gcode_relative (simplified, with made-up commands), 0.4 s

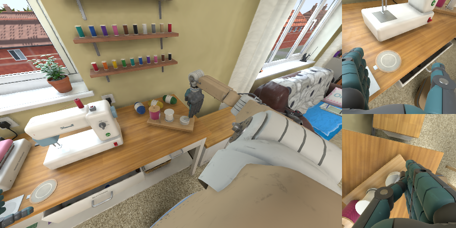R 437 -650 155, 3 -9 -100, -99 12 -5, 0, tips 0 16 179, 43 27 197, 14 27 197, -14 27 197, -43 27 197. L 603 338 109, 39 -73 -56, -82 -56 16, 156, tips 0 97 180, 43 -93 183, 14 -93 183, -14 -93 183, -43 -93 183. Camera 73 -56 700, 53 -53 -66, -71 -71 0

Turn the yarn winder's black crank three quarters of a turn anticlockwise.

T1 G91 G1 X26.5 Y-5.6 Z0.1 A-0.4 B0.8 C15.6 S0.0
T1 M100 (thumb) 0.0 -1.3 0.8
T1 M100 (middle) 0.0 1.6 0.1
T1 M100 (ring) 0.0 1.6 0.1
T2 G91 G1 X0.3 Y0.2 Z-0.2
